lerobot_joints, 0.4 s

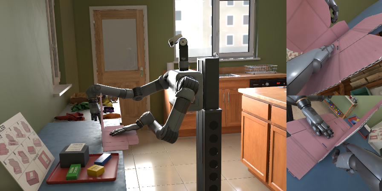R joints 55 33 -30 70 77 -96 -66, 639 -165 863, 4 -20 -98, -18 96 -20, 0, tips 36 81 87, 34 149 88, 6 41 65, -13 37 59. L joints 25 16 -77 101 -31 -94 94, 455 -49 751, 35 8 -93, -91 -19 -36, 30, tips 58 -103 74, 34 -145 94, 6 -156 98, -22 -146 95. Torso joints 589. Base. Camera 487 1763 1351, -9 -98 -16, -99 10 -4
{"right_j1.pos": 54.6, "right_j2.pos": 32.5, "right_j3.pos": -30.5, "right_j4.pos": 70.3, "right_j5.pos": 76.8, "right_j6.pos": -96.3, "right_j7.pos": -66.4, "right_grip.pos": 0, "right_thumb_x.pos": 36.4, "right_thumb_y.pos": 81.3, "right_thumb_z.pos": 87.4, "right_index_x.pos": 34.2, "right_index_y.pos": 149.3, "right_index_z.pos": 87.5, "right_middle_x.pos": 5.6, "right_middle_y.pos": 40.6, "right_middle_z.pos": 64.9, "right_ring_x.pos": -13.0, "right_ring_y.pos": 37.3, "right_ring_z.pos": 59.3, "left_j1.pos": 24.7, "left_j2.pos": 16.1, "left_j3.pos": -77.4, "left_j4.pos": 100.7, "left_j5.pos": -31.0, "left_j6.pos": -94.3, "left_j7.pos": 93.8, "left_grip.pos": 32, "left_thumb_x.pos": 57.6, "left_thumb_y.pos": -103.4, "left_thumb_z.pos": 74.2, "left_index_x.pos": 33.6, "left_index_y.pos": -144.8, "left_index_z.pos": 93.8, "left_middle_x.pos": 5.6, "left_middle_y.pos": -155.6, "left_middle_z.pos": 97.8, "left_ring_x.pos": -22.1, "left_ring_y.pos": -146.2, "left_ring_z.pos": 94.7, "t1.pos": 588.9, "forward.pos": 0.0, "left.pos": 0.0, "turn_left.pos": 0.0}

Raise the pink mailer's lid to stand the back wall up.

{"right_j1.pos": 52.7, "right_j2.pos": 36.2, "right_j3.pos": -37.7, "right_j4.pos": 86.0, "right_j5.pos": 71.1, "right_j6.pos": -100.5, "right_j7.pos": -56.5, "right_grip.pos": 0, "right_thumb_x.pos": 36.4, "right_thumb_y.pos": 81.5, "right_thumb_z.pos": 86.7, "right_index_x.pos": 34.2, "right_index_y.pos": 147.1, "right_index_z.pos": 92.0, "right_middle_x.pos": 5.6, "right_middle_y.pos": 40.7, "right_middle_z.pos": 64.9, "right_ring_x.pos": -12.7, "right_ring_y.pos": 37.4, "right_ring_z.pos": 59.2, "left_j1.pos": 24.4, "left_j2.pos": 16.2, "left_j3.pos": -76.3, "left_j4.pos": 100.7, "left_j5.pos": -27.7, "left_j6.pos": -93.2, "left_j7.pos": 92.5, "left_grip.pos": 15, "left_thumb_x.pos": 57.6, "left_thumb_y.pos": -103.6, "left_thumb_z.pos": 74.3, "left_index_x.pos": 32.6, "left_index_y.pos": -133.6, "left_index_z.pos": 105.5, "left_middle_x.pos": 5.6, "left_middle_y.pos": -148.4, "left_middle_z.pos": 105.9, "left_ring_x.pos": -21.1, "left_ring_y.pos": -135.8, "left_ring_z.pos": 105.1, "t1.pos": 587.9, "forward.pos": 0.0, "left.pos": 0.0, "turn_left.pos": 0.0}
